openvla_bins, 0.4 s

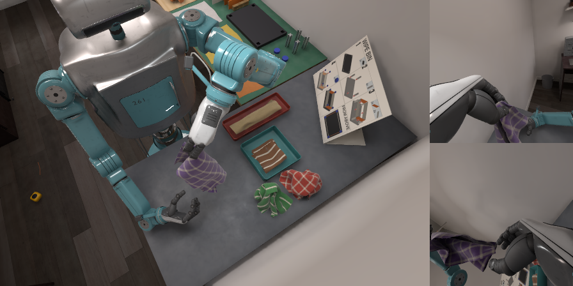R -94 193 818, 44 -85 -30, 80 52 -30, 34, tips 15 23 124, 21 71 126, 4 71 125. L -62 5 566, -39 42 82, 14 -85 50, 0, tips 15 -43 122, 20 -56 125, 5 -54 124. Base. Camera 1781, -5 -44 -90

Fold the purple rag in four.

132 124 130 135 132 122 90 128 128 128 128 128 128 128 128 128 130 127 128 129 141 155 0 128 128 128 128 128 128 128 128 128 128 128 128
